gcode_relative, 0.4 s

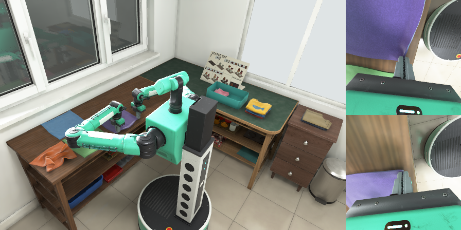R 480 -170 792, 4 -1 -100, -99 9 -4, 2. L 496 42 792, 3 0 -100, -100 8 -3, 2. Base. Camera -528 1008 1963, 41 -69 -60, -84 -54 5

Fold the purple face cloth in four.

T1 G91 G1 X7.0 Y0.4 Z14.1 A0.3 B0.5 C-0.5 S0.1
T2 G91 G1 X7.4 Y-0.5 Z14.6 A-0.3 B0.5 C-0.5 S1.7
